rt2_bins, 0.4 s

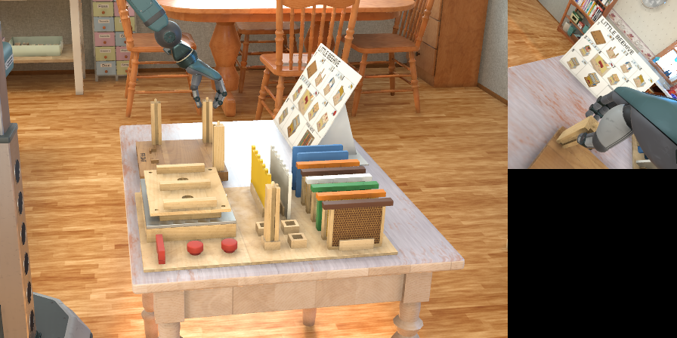R 147 -641 146, -1 1 -100, 12 -99 -1, 30, tips 16 24 125, 24 70 125, 6 69 125. Base. Camera -2029 -536 804, 92 -10 -37, -10 -99 2

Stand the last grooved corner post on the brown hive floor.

0 128 128 131 128 128 128 154 128 129 128 128 127 128 128 128 128 128 128 128
